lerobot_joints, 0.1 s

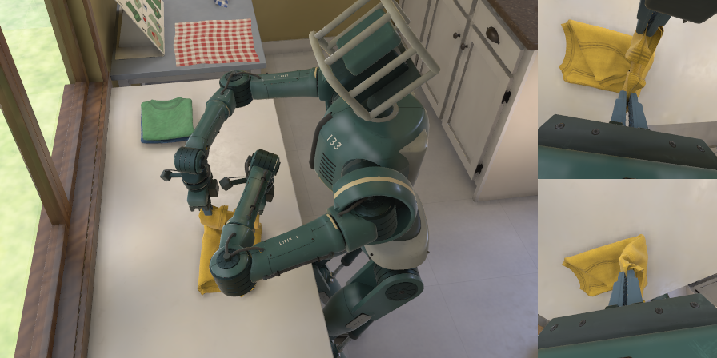R joints 81 9 -87 84 -94 99 77, 430 1 910, -12 -11 -99, -4 -99 11, 3. L joints 77 22 -90 128 65 -90 103, 319 8 910, 20 -12 -97, -4 -99 11, 6. Torso joints 388. Base. Camera 265 984 2053, 0 -69 -72, -100 0 0
{"right_j1.pos": 80.7, "right_j2.pos": 9.4, "right_j3.pos": -86.5, "right_j4.pos": 83.9, "right_j5.pos": -94.1, "right_j6.pos": 98.8, "right_j7.pos": 77.1, "right_grip.pos": 3, "left_j1.pos": 77.1, "left_j2.pos": 21.8, "left_j3.pos": -89.8, "left_j4.pos": 127.7, "left_j5.pos": 64.6, "left_j6.pos": -90.3, "left_j7.pos": 103.4, "left_grip.pos": 6, "t1.pos": 387.7, "forward.pos": 0.0, "left.pos": 0.0, "turn_left.pos": 0.0}

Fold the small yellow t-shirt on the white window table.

{"right_j1.pos": 80.7, "right_j2.pos": 9.4, "right_j3.pos": -86.5, "right_j4.pos": 83.9, "right_j5.pos": -94.1, "right_j6.pos": 98.8, "right_j7.pos": 77.0, "right_grip.pos": 0, "left_j1.pos": 77.1, "left_j2.pos": 21.8, "left_j3.pos": -89.8, "left_j4.pos": 127.6, "left_j5.pos": 64.6, "left_j6.pos": -90.3, "left_j7.pos": 103.3, "left_grip.pos": 5, "t1.pos": 387.7, "forward.pos": 0.1, "left.pos": 4.3, "turn_left.pos": 0.0}
